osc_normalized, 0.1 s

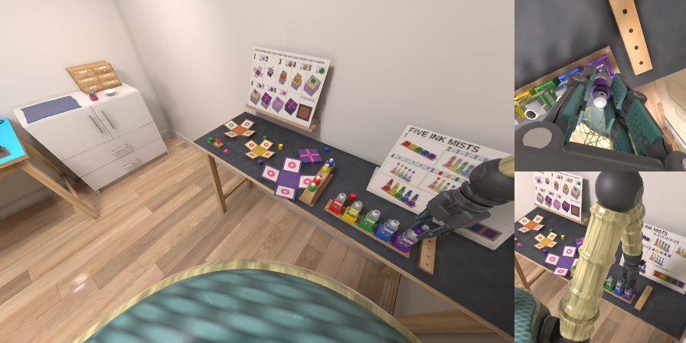R 458 -428 127, 1 0 -100, -93 -37 -1, 23. Camera 129 16 623, 67 14 -73, 21 -98 0

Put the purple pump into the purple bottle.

[0.002, -0.003, -0.016, 0.000, 0.000, 0.000, 1.00]
